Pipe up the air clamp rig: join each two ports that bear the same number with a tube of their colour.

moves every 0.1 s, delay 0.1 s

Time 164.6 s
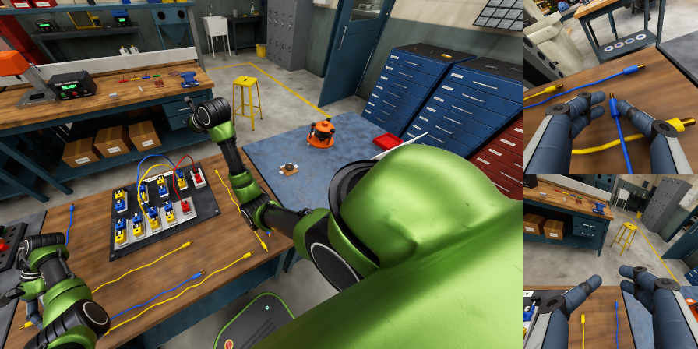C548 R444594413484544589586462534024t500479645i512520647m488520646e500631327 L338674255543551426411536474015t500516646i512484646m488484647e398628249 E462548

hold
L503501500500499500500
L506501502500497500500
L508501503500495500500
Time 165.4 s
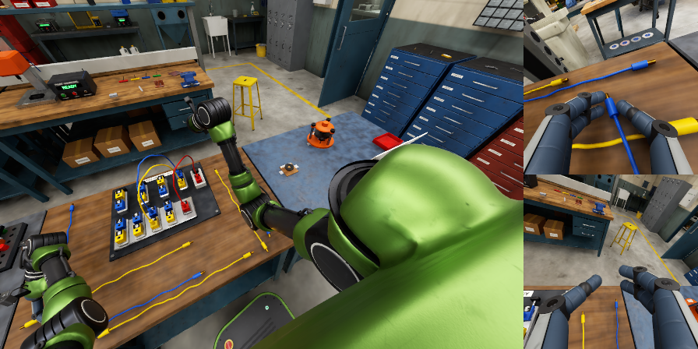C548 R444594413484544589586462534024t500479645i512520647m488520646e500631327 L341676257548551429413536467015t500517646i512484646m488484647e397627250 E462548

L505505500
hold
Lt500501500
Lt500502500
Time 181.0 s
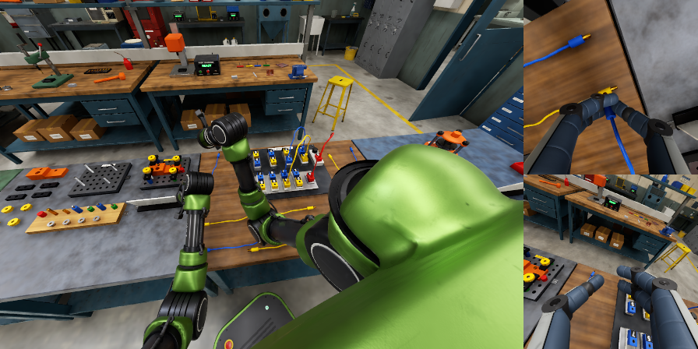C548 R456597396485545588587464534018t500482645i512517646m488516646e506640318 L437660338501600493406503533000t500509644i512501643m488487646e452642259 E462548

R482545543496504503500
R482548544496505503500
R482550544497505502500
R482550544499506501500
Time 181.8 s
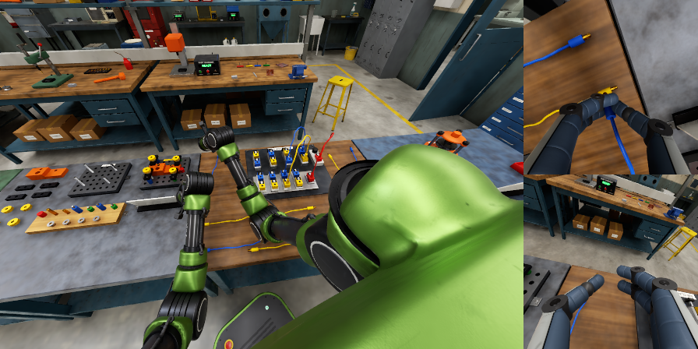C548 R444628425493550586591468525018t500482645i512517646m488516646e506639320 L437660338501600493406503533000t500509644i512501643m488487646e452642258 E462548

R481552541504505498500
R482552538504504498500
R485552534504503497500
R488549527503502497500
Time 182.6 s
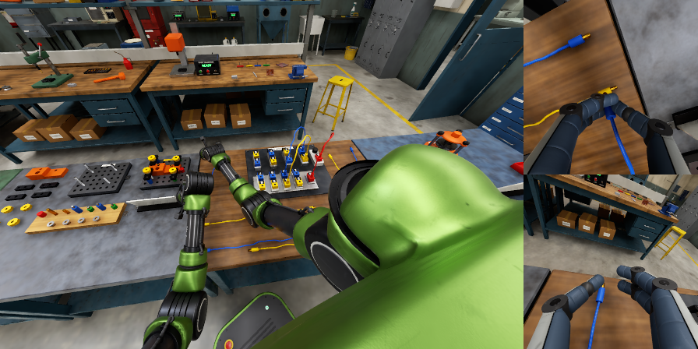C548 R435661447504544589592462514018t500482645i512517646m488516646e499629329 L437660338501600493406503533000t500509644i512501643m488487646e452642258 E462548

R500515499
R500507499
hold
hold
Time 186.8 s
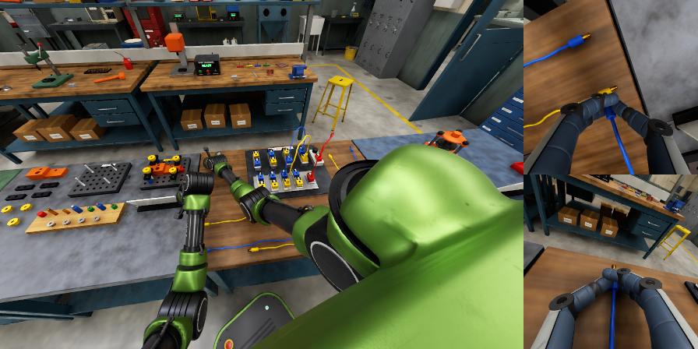C548 R435676448503544590591462516000t500494642i512498642m488515647e499627331 L437660338501600493406503533000t500510644i512502643m488487646e452642258 E462548

R510455497490505506500t500512494i500495497m500477490 L515492510504507498500
R517453496484508509500t500507498i500499500m500482493 L525487518506511497500
R525456494478511512500t500506498i500499500 L534482527508515496500
R532459492474513514500 L542478534510518495500
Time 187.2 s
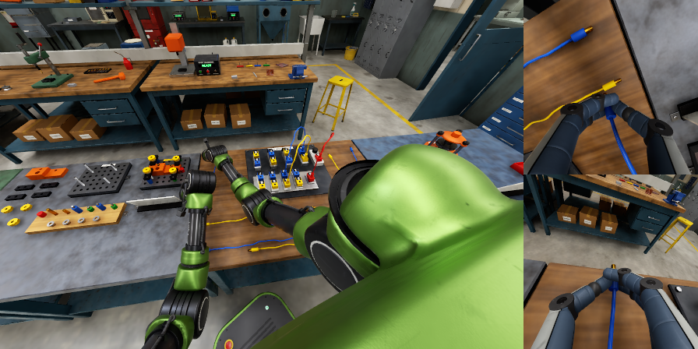C548 R437666447504550587593467516000t500494642i512499642m488515647e501629330 L440659340502600495407503538000t500510644i512502643m488487646e453641260 E462548

R538461490472514516500t500512494i500495497m500481491 L548475538511519494500
R543462487471515516500t500515492i500493496m500478490 L551473540512520494500
R548463485470515515500t500518490i500491494m500476488 L554472541512521494500t500489495i500504497m500519491
R552464482469514515500t500520488i500489493m500473486 L556471543513521494500t500486494i500507496m500521490
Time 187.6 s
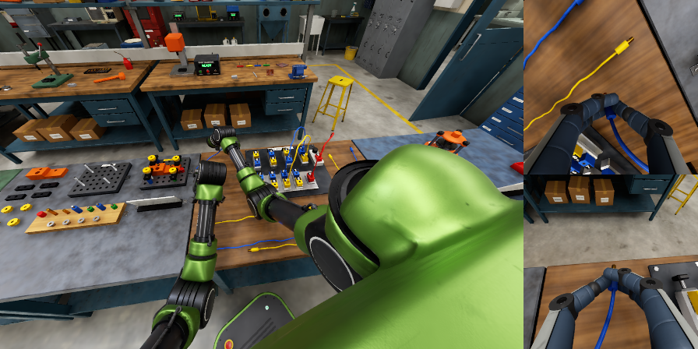C548 R449652444504576565599489507000t500493643i512499642m488514647e505627335 L456651354508599506419503558000t500510644i512502643m488487646e458637265 E462548

R555465481469514515500t500522487i500487493m500471485 L558471543513521494500t500483492i500509495m500524488
R557467480469514515500t500523486i500487492m500470483 L559472544513521494500t500480490i500511494m500526487
R558470479469514515500 L559473544514521494500t500477487i500513492m500528484
R558472478469514515500m500469483 L559475544514521493500t500475486i500514491m500531483
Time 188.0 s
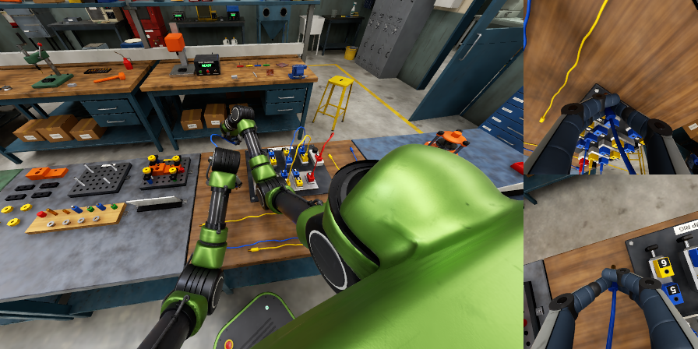C548 R466641438497594535600506492000t500494642i512497641m488514647e513624342 L475642369517597517435499576000t500509644i512504642m488487646e463630272 E462548

R558475478469514515500 L559478543514521493500
R555481478469514515500 L558482541514520493500t500476486m500531482
R550488480469514515500 L556488538514520494500
R542499483471513514500 L551498534513518495500
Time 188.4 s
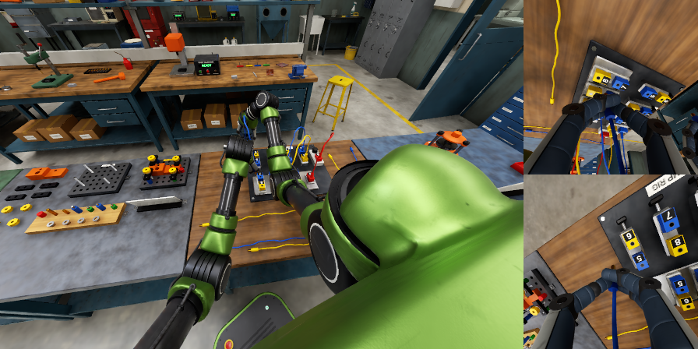C548 R482634431486599506596515475000t500494642i512497641m488514647e524621348 L492635382527593524452491587000t500508644i512505642m488487646e468622278 E462548

R533512486475511512500t500518491i500491495m500473486 L543511528512515495500
R523524490482508509500t500512495i500496498m500477489 L531523520509511496500
R513534493488505505500t500506498i500500501m500481491 L519534511
R506537496494503502500m500482492 L509537505503503499500
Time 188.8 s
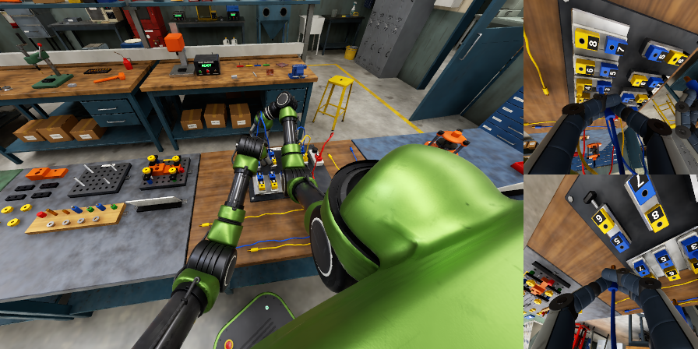C548 R496636425468592477587519455000t500493643i512497642m488514647e533620349 L510636394539587530471480594000t500508644i512505642m488487646e471617281 E462548

R502534497 L503535500502501499500t500478488i500512493m500530484
R501527498 L500528499t500484492i500508495m500526486
R500519498 L500519498t500489496i500503498m500522490
R500511498 L499511498t500493498i500501500m500519492
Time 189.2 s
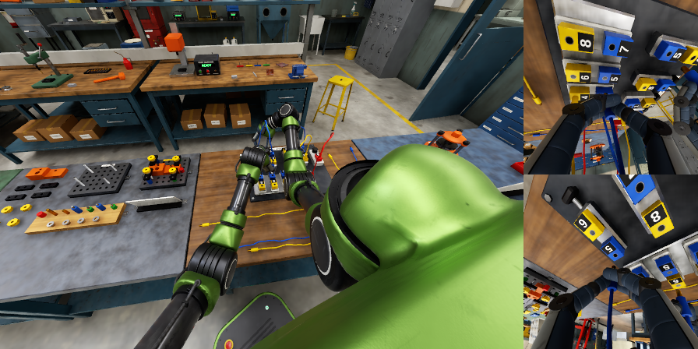C548 R498647424466590473586518452000t500492644i512498643m488513647e535623347 L512648396541586531473478594000t500508644i512505642m488487646e471619279 E462548

Lt500492497i500501499
Lt500491496
R500499499
hold
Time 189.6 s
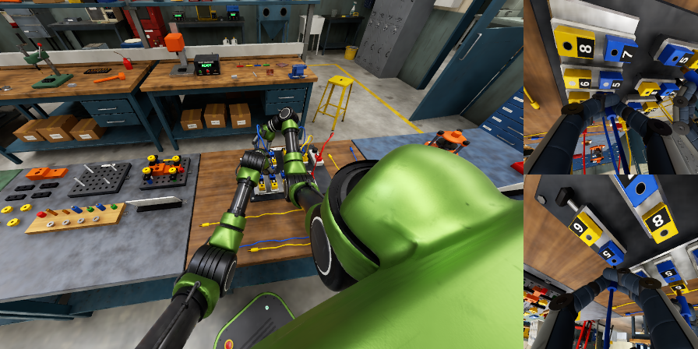C548 R498650424466590473586518452000t500492644i512498643m488513647e535624346 L512651396541586532473478594000t500509645i512503643m488487646e471620279 E462548

hold
hold
hold
hold
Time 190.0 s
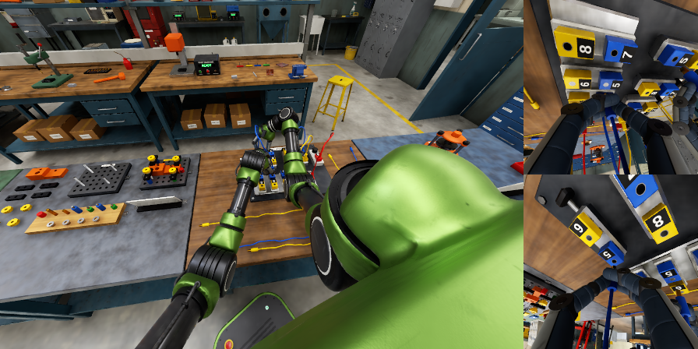C548 R498650424466590473586518452000t500492644i512498643m488513647e535624346 L512651396541586532473478594000t500509645i512503642m488487646e471620279 E462548

L499499498
hold
hold
hold
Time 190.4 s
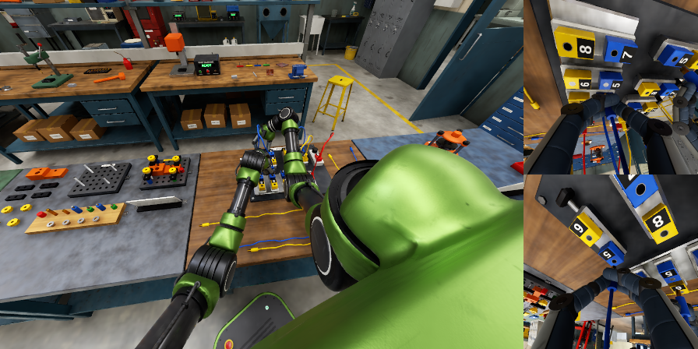C548 R498650424466590473586518452000t500492644i512498643m488513647e535624346 L512651396541586532473478594000t500509645i512503642m488487646e471620279 E462548

L499498498499500503500
L500497498498500506500
L500496499497501510500
L501496499496501513500
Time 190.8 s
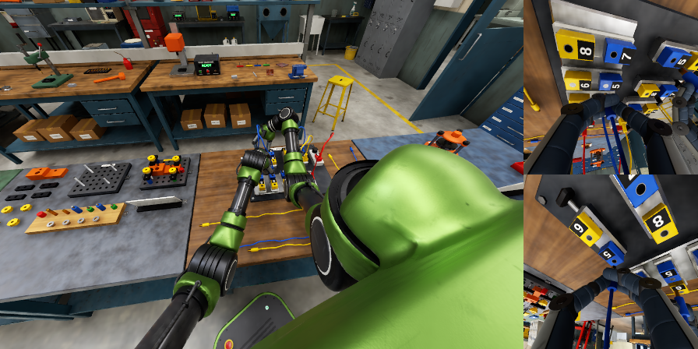C548 R498650424466590473586518452000t500492644i512498643m488513647e535624346 L512651396538587531474478594000t500509645i512503642m488487646e471620279 E462548

L500495500496501513500
Rt500508497m500481491 L500496499497500511500
L500497499498500507500
L500498498
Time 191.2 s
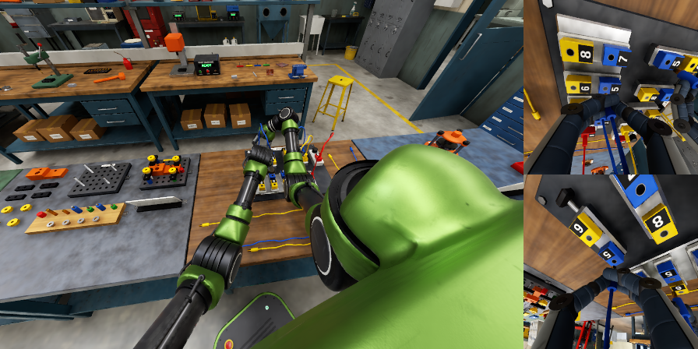C548 R498650424466590473586518452000t500491644i512498643m488513647e535624346 L512650396526593527478479595000t500509645i512503642m488487646e475614282 E462548

hold
hold
hold
hold
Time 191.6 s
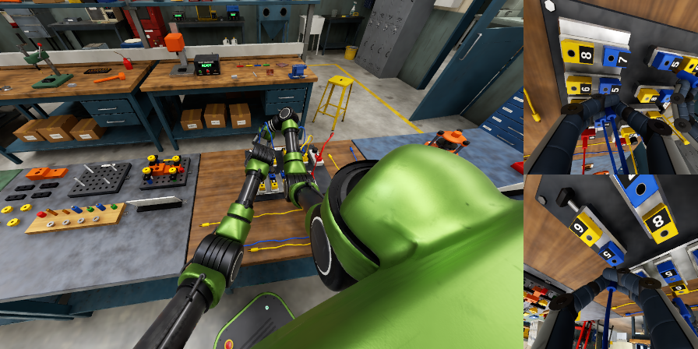C548 R498650424466590473586518452000t500491644i512498643m488513646e535624346 L512650396524594526478479595000t500509645i512503642m488487646e476613283 E462548

hold
hold
hold
hold
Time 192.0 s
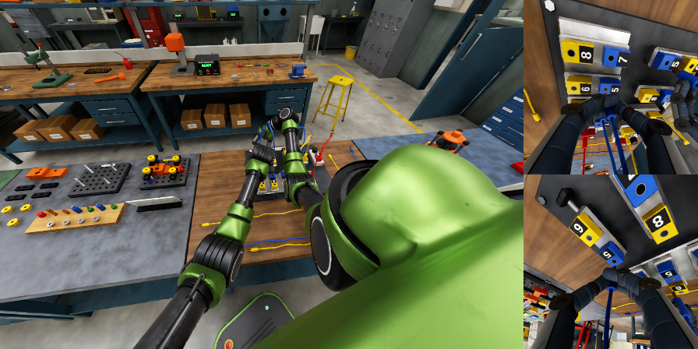C548 R498650424466590473586518452000t500491644i512498643m488513646e535624346 L512650396524594526478479595000t500509645i512503642m488487646e476613283 E462548

hold
hold
hold
hold
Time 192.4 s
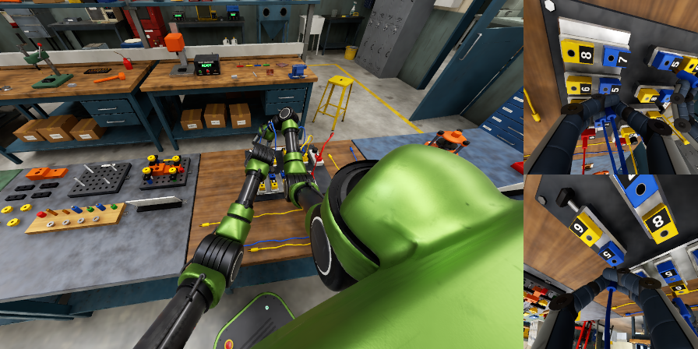C548 R498650424466590473586518452000t500491644i512498643m488513646e535624346 L512650396524594526478479595000t500509645i512503642m488487646e476613283 E462548

hold
R499502498 L500504499503500497500
R499505498 L500509499505500495500
R499508497 L500514498507500493500
R499509497 L500513498507500492500
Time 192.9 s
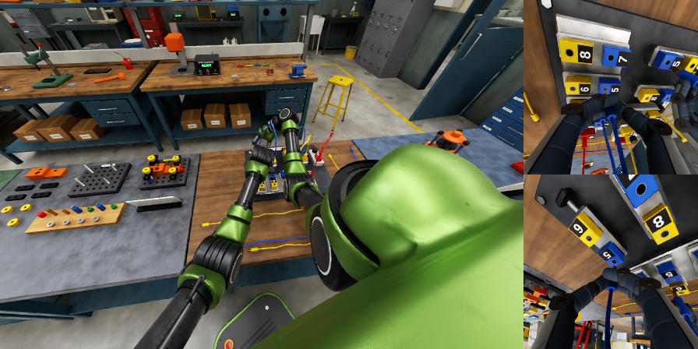C548 R498651424466590473586518452000t500491644i512498643m488513646e535624346 L512650396525593527478478595000t500509645i512503642m488487646e475615282 E462548

R499508497 L501511498505500494500
R499506497 L502507499
R498504497 L502504500
R498503496 L502504500
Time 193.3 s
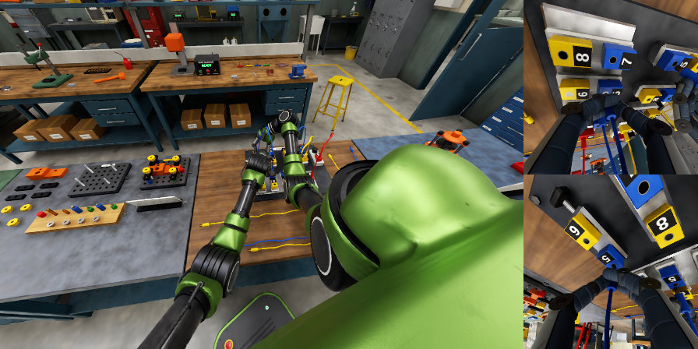C548 R497654424466590473586518452000t500491644i512498643m488513646e535625346 L512655397532589534476474593000t500509645i512503642m488487646e473620279 E462548

R498503496 L502503499
R498503496 L502503499
R499503498 L501503499
R501503499 L499503498
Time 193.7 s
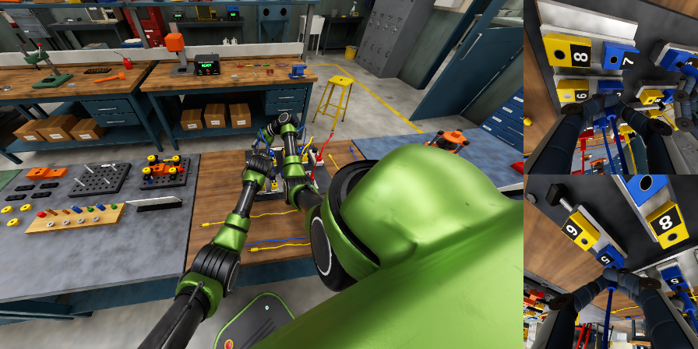C548 R497656423466590473586518452000t500491644i512498643m488513646e535626345 L513657397532588534476474593000t500509645i512503642m488487646e473619279 E462548

Rt500509497i500498499
Rt500512495i500496497m500479490 Lt500488495i500504498m500519491
R500501499t500516493i500493496m500477489 Lt500485493i500506497m500521490
Rt500519491i500491495m500475487 Lt500482491i500508495m500523488
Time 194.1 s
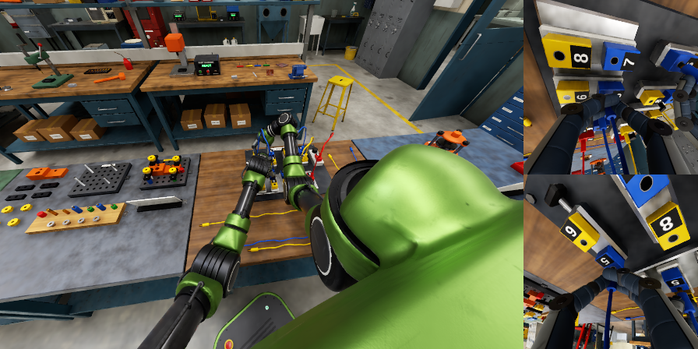C548 R497656424466590473586518452000t500491644i512498643m488513646e535626345 L513657397533588534476473593000t500509645i512503642m488487646e473619279 E462548

Rt500522488i500490494m500473485 Lt500479489i500510494m500526486
Rt500524486i500488492m500470483 Lt500477486i500512492m500528484
Rt500525485i500488492m500469482 Lt500474484i500514491m500530482
Ri500488492 Lt500475485
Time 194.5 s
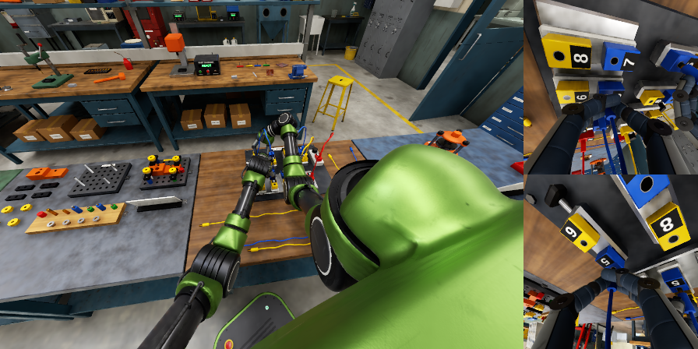C548 R497656424466590473586518452000t500492644i512496641m488513646e535626345 L513657397533588534476473593000t500508644i512505641m488487646e473619279 E462548

Rt500524486
Li500512492
R499502499 L500503498
R499504499 L500505498
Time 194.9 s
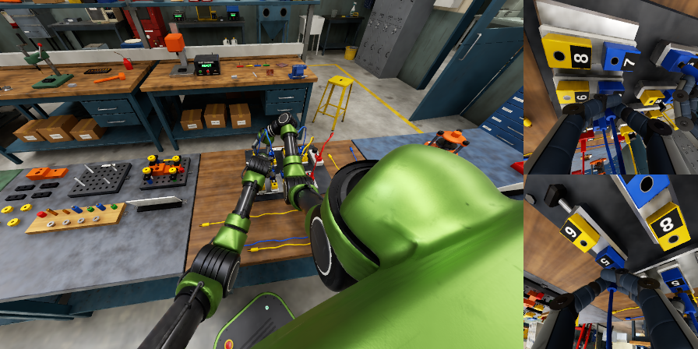C548 R497656424466590473586518452000t500492643i512495641m488513646e535626345 L513657397533588534476473593000t500508643i512506641m488487646e473619279 E462548

R498506499 L499507498
R499508499 L499508499
R499507500 L499508499
hold
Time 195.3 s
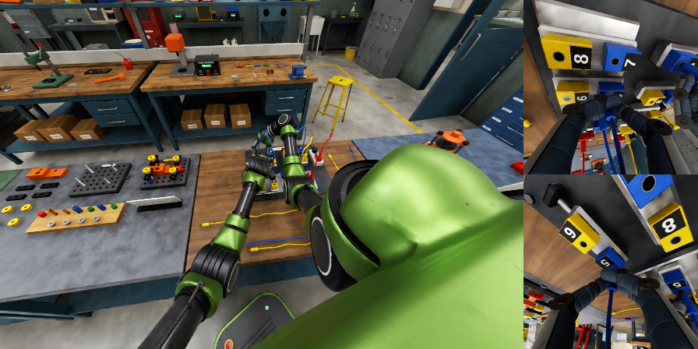C548 R497657424466590473586518452000t500493643i512495641m488513646e535626346 L513658397533588534475473593000t500508643i512506641m488488646e473620279 E462548

hold
hold
R499501498t500514493i500493496m500481491 L500501499500500500500t500486493i500507496m500518492
R500498498t500501500i500499500m500498500 L500499499t500499500i500501500m500502500
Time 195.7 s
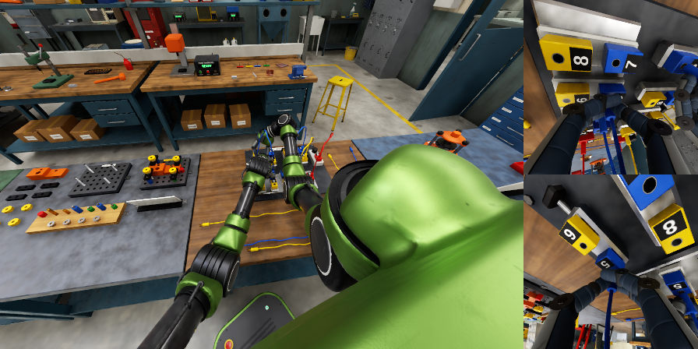C548 R497658425466590473586518452000t500493643i512495641m488513646e534625346 L513659398533588534475473593000t500508643i512506641m488487646e473619280 E462548

Rt500499500i500501500m500501500 L500498498t500501500i500499500m500499500
R500497498t500498500i500503500m500502500 L500498498t500502500i500498500m500498500
R499490497501500499500t500497499i500503499m500503499 L500494498499500499500t500503499i500497499m500497499
R499483495503500498500i500503500 L501489499497500497500i500496500
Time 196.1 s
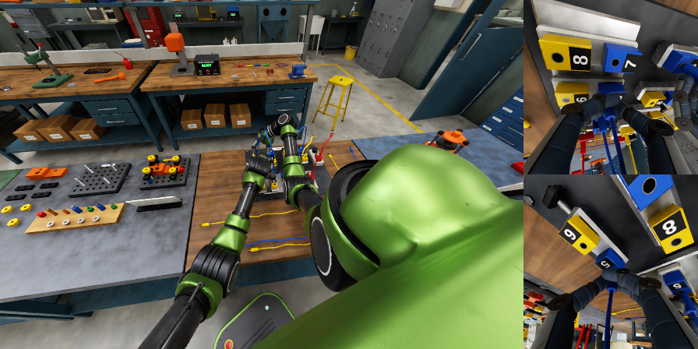C548 R497657424466590473586518452000t500490644i512497641m488516647e535625345 L513658397533588534475473593000t500510644i512504642m488484647e473620279 E462548

R499484495 L501484499496500496500i500497500m500498500
R499490496t500498501i500507502 L501484499495500496500t500502501i500491502m500499500
Rt500497502i500512504m500498501 L501488499t500503502i500487504m500502501
Rt500497502i500513504 Li500487504
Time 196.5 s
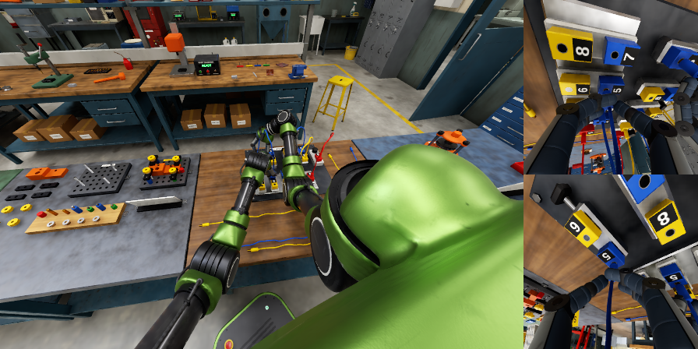C548 R497653423467591475586518452005t500487644i512502642m488517646e534626344 L514654397536588530474479594006t500513644i512498642m488483646e473618281 E462548

Rt500497501i500510503 Lt500502501i500490503
Ri500506502m500499500 Lt500502501i500494502m500501500
hold
Ri500502501 Lt500501500
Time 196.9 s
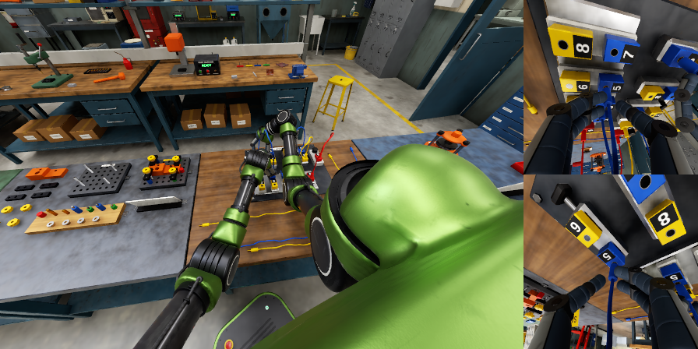C548 R496653423468591475586518452013t500484645i512514646m488515647e534626344 L514653397537588529474480595013t500516645i512486646m488485647e473616281 E462548

Rt500504501i500496501m500495500 Lt500495500i500504501m500506500
R501498499 L500499497
Rt500504500i500495500m500495500 L500499497500499499500t500495500i500505500m500506500
Rt500506500i500494500m500494500 Lt500495500i500506500m500506500
Rt500506500i500494500m500494500 Lt500495500i500506500m500506500
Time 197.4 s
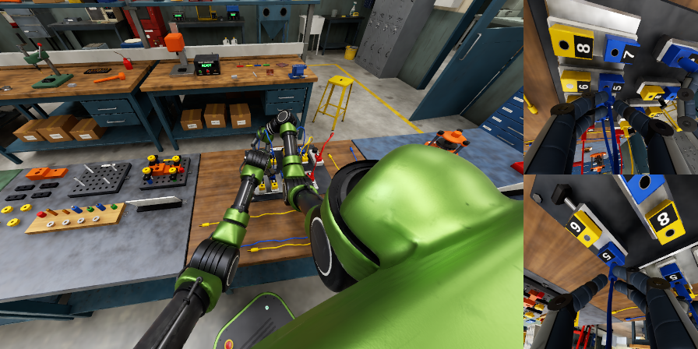C548 R497653423468591475586518452006t500487646i512511647m488511647e534626344 L514653397537588529474480594005t500512646i512489647m488490647e473617281 E462548

Rt500505500i500494500m500494500 L500499498500500500500t500495500i500506500m500506500
Rt500506499i500494499m500499499 Lt500494499i500506499m500507499
Rt500507499i500494499 Lt500493499i500506499
R500500498t500507499 L500501498t500493497i500504498m500507497
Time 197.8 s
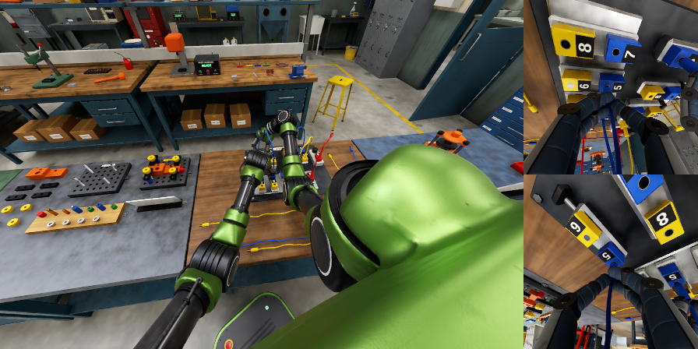C548 R497653423467591475586518452000t500492646i512504647m488508648e534626345 L514653397537588529473480594000t500509647i512496647m488493648e473617281 E462548

R500502498t500510495i500493497m500488496 L500503498t500484492i500510495m500515493
R500505498i500492496 L499506498
R500508499t500506496i500495497m500489497 L499508499t500486493
R499511499500500499500t500507497i500495498m500489497 L498511499t500491496i500504499m500511496
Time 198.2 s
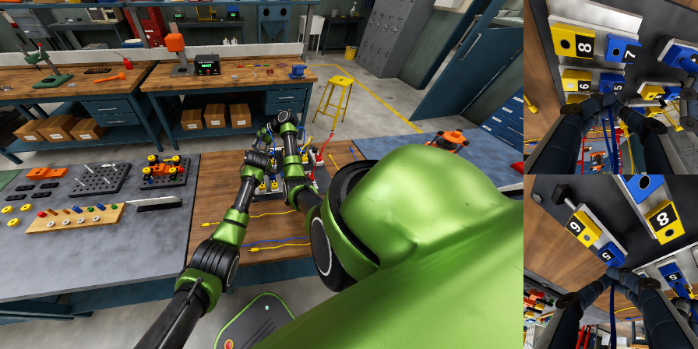C548 R497653423467591475586518452000t500495646i512502647m488510648e534626345 L514653397537588529474480594000t500506646i512499645m488493648e473617281 E462548

R499514499t500509496m500489496 L498514500t500493498i500502500m500509497
R499516499i500494497 L498517500i500502499
R499519500t500507497i500496498m500491497 L498520500
R500519500 L498523499t500493497
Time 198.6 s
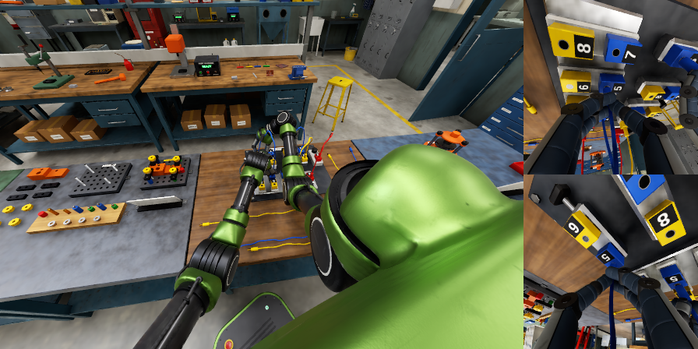C548 R496655425468591476586518452000t500494645i512501646m488508648e534626346 L514654399538587530473479594000t500506646i512499646m488494648e473616283 E462548

R501521499 L499522499
R501524499 L499525499
R500527500 L499529499
R500529500 L499530499
